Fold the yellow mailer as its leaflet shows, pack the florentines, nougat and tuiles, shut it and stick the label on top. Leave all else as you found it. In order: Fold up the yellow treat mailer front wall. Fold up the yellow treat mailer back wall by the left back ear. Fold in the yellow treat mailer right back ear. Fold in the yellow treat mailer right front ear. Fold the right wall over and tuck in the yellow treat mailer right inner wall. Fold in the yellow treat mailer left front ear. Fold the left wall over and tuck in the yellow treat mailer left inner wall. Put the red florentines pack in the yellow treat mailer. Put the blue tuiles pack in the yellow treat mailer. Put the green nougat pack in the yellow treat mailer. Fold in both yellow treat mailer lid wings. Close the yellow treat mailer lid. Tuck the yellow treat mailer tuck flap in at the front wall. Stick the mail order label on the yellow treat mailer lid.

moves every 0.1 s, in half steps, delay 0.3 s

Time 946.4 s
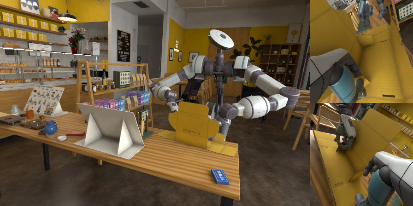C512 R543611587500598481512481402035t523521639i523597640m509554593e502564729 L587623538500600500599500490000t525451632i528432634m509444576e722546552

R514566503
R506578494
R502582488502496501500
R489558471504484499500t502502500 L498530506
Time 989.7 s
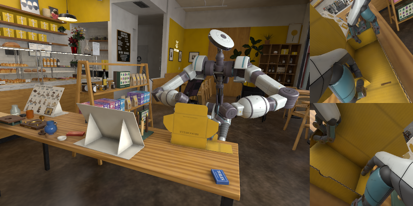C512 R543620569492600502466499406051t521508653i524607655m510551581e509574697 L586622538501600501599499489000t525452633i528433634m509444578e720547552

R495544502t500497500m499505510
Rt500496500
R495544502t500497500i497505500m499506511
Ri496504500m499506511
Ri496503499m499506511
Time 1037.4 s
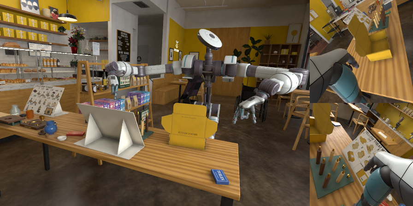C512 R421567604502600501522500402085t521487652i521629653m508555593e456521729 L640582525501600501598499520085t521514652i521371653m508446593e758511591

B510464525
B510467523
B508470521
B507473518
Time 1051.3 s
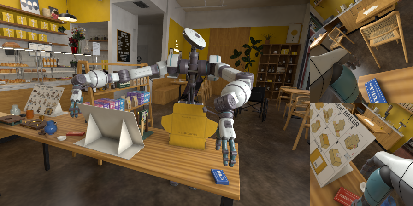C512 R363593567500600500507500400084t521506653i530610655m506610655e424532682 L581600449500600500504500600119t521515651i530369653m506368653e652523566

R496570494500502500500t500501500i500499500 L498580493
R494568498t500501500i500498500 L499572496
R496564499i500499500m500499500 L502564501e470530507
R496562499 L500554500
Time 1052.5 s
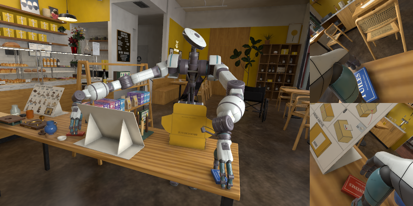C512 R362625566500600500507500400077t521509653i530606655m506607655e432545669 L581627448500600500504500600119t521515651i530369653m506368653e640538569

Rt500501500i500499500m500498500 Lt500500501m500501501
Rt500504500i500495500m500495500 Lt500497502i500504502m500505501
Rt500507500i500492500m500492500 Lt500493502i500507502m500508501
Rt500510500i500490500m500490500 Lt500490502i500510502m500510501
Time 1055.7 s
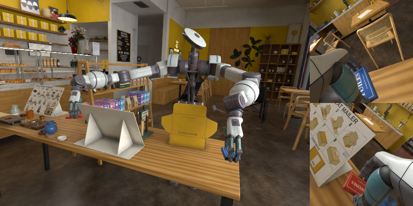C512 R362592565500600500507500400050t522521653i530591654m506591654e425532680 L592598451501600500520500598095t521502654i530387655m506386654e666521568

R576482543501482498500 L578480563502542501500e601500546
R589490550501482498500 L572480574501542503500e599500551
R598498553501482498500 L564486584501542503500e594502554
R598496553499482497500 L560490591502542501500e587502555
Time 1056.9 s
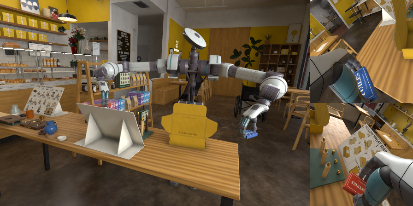C512 R408577590499600500534500406050t522521653i530591654m506591654e419510723 L630588494500600499588501548095t522502654i530387655m506386654e720520596

R603502477501484498500 L486528590503542499500
R605502471501484498500 L484528590502542501500
R606502469501482498500 L483530592502542501500e510508514
R606500469501482498500 L487526586502540501500e509504511
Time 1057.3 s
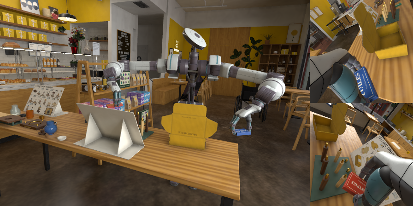C512 R429577592499600500546500411050t522521653i530591654m506591654e419508725 L629593513500600499598500521095t522502654i530387655m506386654e726522602

R606500469498482499500 L492516554502526501500
R606502469498482499500e503542444 L497510522
R606500469500482500500
R607500467501484498500t500510499m500497499
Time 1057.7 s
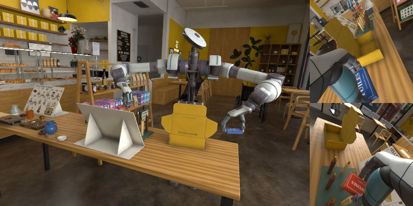C512 R450578586500600500556500417050t522521653i530591654m506591654e419516717 L626598531500600499600500493095t522502654i530387655m506386654e729523605

R606502469501484498500
R604500468500484500500
R605500471500482500500
R606500469498482499500e521538421
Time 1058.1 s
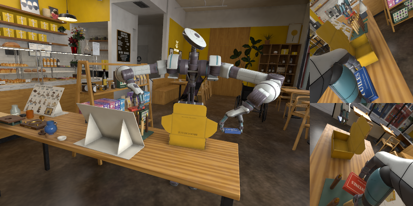C512 R472578580500600500565500424050t522521653i530591654m506591654e420525705 L626599534500600500599500488095t522502654i530387655m506386654e729524605

R606504469498482499500
R604504468500484500500
R603512470500484500500
R602516470500484500500
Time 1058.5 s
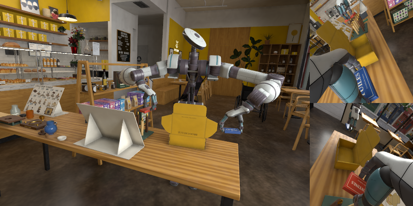C512 R493578574500600500574500433050t522521653i530591654m506592654e423535689 L626599534500600500599500488095t522502654i530387655m506386654e729524605

R602526470498482499500
R598532468498482499500
R598538468500482500500e550536424
R596540468500484500500
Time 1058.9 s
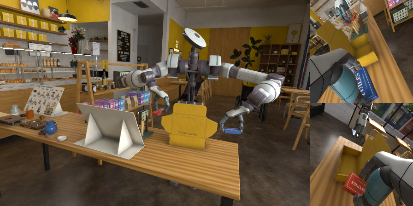C512 R514581567500600500581500442050t522521653i530591654m506592654e430544672 L626599534500600500599500488095t522502654i530387655m506386654e729524605

R596540468498484499500
R595544470498484499500
R595542470500482500500
R591542470500484500500
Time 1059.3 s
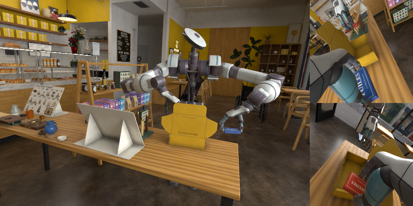C512 R534588561500600500588500452050t522521653i530591654m506592654e441551656 L626599534500600500599500488095t522502654i530387655m506386654e729524605

R576552476498486499500
R555564483498490499500e541528472
R530578492e528528493
R512586496
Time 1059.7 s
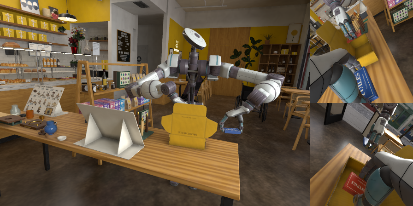C512 R553597554500600500593500463050t522521653i530591654m506592654e454559643 L626599534500600500599500488095t522502654i530387655m506386654e729524605

R503592499
R498586499
R498568499
R500548500
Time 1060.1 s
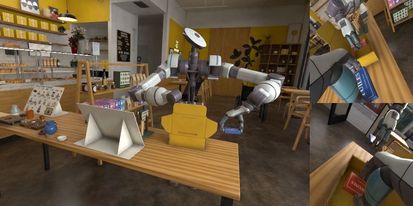C512 R561612552500600500595500468050t521521653i530591654m506592654e461565640 L626599534500600500599500488095t522502654i530387655m506386654e729524605

R502522501
hold
hold
R500502500
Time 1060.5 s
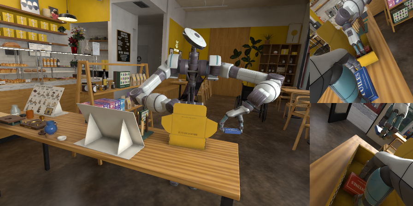C512 R561626552500600500595500467050t522521653i530591654m506591654e463571643 L626599534500600500599500488095t522502654i530387655m506386654e729524605

hold
hold
Rt500507500i500495500m500498500
Rt500502500i500498500m500499500
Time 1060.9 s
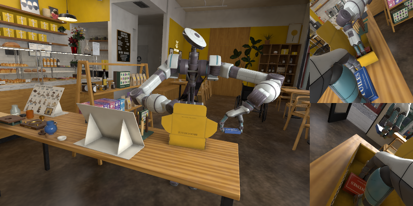C512 R561627552500600500595500467050t521521653i530591654m506591654e463571643 L626599534500600500599500488095t522502654i530387655m506386654e729524605

Rt500500499i500501500m500501500
Rt500500499
Rt500499500i500501500m500501500
Ri500501500m500501500
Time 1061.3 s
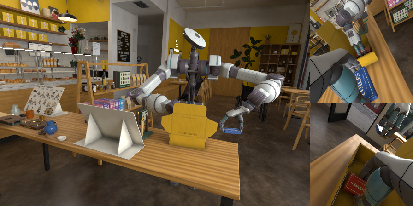C512 R561627552500600499595500467051t521520653i530591655m506592654e463571643 L626599534500600500599500488095t522502654i530387655m506386654e729524605

Rt500497500i500503500m500503500
Rt500495500i500508500m500508500
Rt500492500i500511500m500511500
hold
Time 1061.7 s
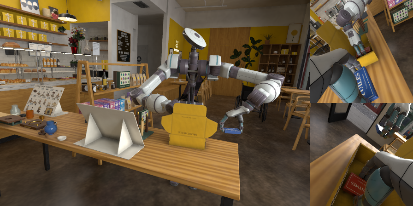C512 R561627552500600500595500467055t521518653i530593655m506593654e463571643 L626599534500600500599500488095t522502654i530387655m506386654e729524605

Rt500497500
hold
R500494500i500501500
R500464500
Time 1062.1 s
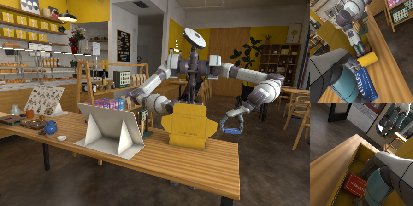C512 R561627552500600500595500467073t521511653i530604655m506604654e464571643 L626599534500600500599500488095t522502654i530387655m506386654e729524605

R500428500
R500406500e481460481
R499406502t500503500i500499500m500498500
R490408503t500504500m500499500
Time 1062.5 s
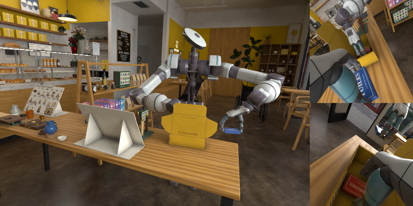C512 R561623552500600500595500467074t521511653i530605655m506605654e463571643 L626599534500600500599500488095t522502654i530387655m506386654e729524605

R479414505t501507500i500496500m500498500
R458424511t500501500i501500500m500500501
R438436519i500499500m500499500 Lt500490501i499506500
R420444523
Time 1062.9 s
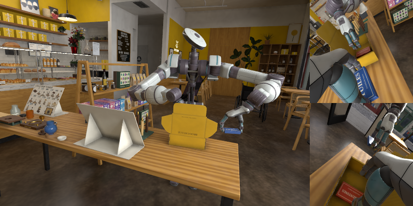C512 R560604552500600499594500467070t521513653i530604655m506604654e459563639 L626599534500600500599500488095t522502654i530387655m506386654e729524605

R413450525e444460544
R407452525
R406452527
R407460531
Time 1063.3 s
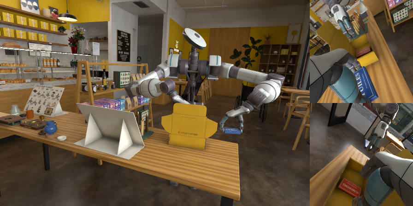C512 R547591556500600499594500467068t521514653i530603655m506603654e451557644 L626599534500600500599501488095t522502654i529387654m506386654e729524605

R408466534
R407476537
R405484541
R405492548e457466576
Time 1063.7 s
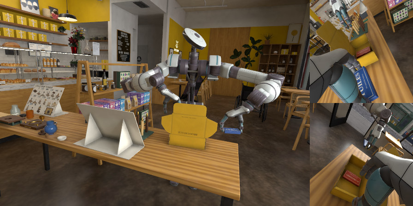C512 R529582562500600499594499467068t521514653i530603655m506602654e440549655 L626599534500600500599501488095t522502654i529387654m506386654e729524605

R405496549e459464581
R405500549e463464582
R406502550
R406502552
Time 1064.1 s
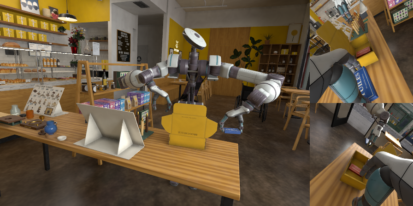C512 R509579571500600499595500467068t521514653i530603655m506602654e431543670 L626599534500600500599501488095t522502654i529387654m506386654e729524605

R406500552 Lt499491501i500507501
R404500551
R404502551
R405500549
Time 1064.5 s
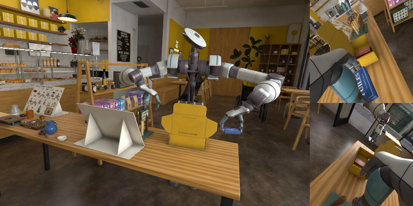C512 R490579581500600499594499467068t521514653i530603655m506602654e424536687 L626599534500600500599500488095t522502654i529387654m506386654e729524605

R406500550e487450568
R406500550e490446560
R406500552
R404500551
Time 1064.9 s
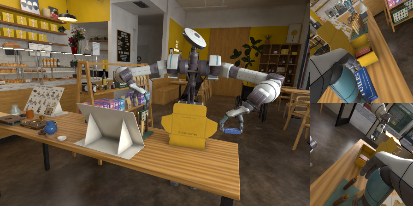C512 R471579591500600499594499467068t521514653i530603655m506602654e420528703 L626599534500600500599501488095t521502654i529387655m506386654e729524605

R404500551
R405502549
R406502550
R406500550
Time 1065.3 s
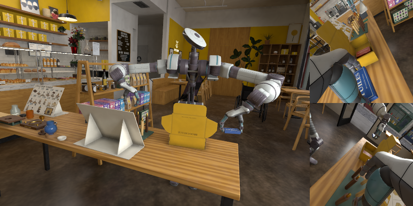C512 R451579602500600499594499467068t521514653i530603655m506602654e419517716 L626599534499600500599501488095t521502654i529387655m506386654e729524605

R406500552
R404500551
R411500548
R443500531
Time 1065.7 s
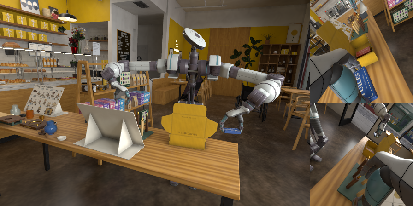C512 R432579612500600499594499467068t521514653i530603655m506602654e419509725 L626599534500600500599500488095t521502654i529387655m506386654e729524605

R477500511
hold
R503500499
hold
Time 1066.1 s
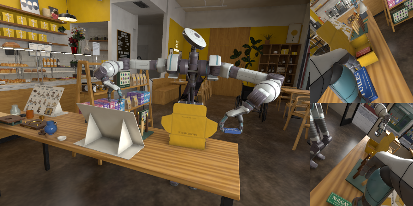C512 R417579620501600499594499467068t521514653i530603655m506602654e420503729 L626599534500600500599500488095t521502654i529387655m506386654e729524605

R499520502 L477498507
R497556501 L437498518
R496586501 L402500525e464508464
R494596500 L389502527e456508457
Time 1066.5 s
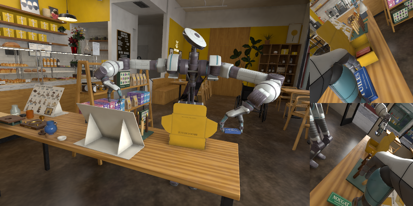C512 R418579620500600500594500467068t521514653i530603655m506602654e420503729 L626599534500600500599500488095t521502654i529387655m506386654e729524605

R494596500 L389500527e452508456
R497594501 L390500530e447512456
R497592501 L393498528e444510455
R497592501 L392498530
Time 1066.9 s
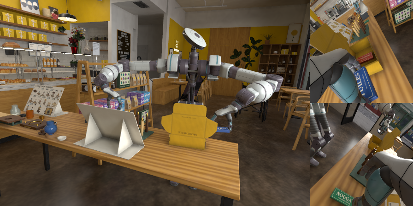C512 R417595621500600500594500467068t521514653i530603655m506602654e419508727 L607599539500600500599500488095t521502654i529387655m506386654e723526599

R497588501 L392500530
R497576501 L391498528
R498562499 L398506526e432512459
R500554500 L409518525e434512464
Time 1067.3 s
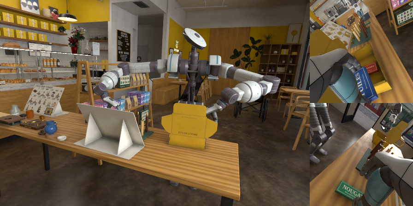C512 R416614621500600500595500467068t521514653i530603655m506602654e419516723 L585599545500600500599500488095t521502654i529387655m506386654e711528590

R500538500t500504500i500497500m500497500 L430534518e447518475
R500520500t500507500i500493500m500493500 L456554512e462532489
Rt500510500i500490500m500490500 L478572507t501491501e475536498
Rt500511500i500489500m500489500 L492582504e484540503
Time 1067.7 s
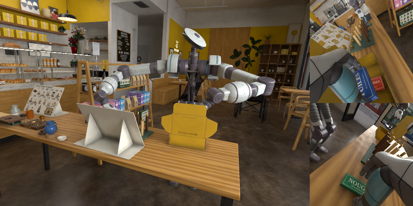C512 R416627621500600500595500467068t521514653i530603655m506602654e420523720 L565601550500600500599500488095t521502654i529387655m506386654e698531582

Rt500510500i500489500m500489500e499492497 L500576500e489536507
Rt500509500i500489500m500489500 L502560501e494528506
Rt500508500i500494500m500495500 L500534500
R501502503t500498500i500499500m500501500
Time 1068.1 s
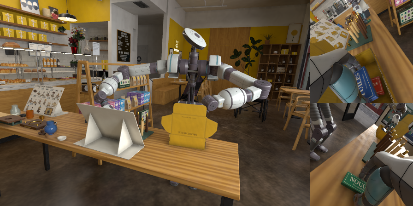C512 R416628621500600500595500467045t521525653i530591655m506591654e420524719 L561616551500600500599500488095t521502654i529387655m506386654e691537580

Rt500502499i500498499m500501499 L500502500
Rt501506499i500495499m500498499
Rt501508498i500494498
Ri500495499
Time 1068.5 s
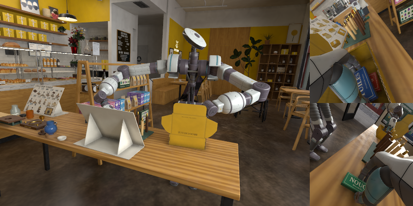C512 R416628621500600500595500467038t521527653i530586655m506586655e420523719 L560622551500600500599500488095t522502654i529387655m506386654e690541581

Rt501509499i500493499m500496500
R500494500
R500462500 L500502500
R500428500 Lt500493501i500505500
R498404499 Lt500498500i500502500m500501500
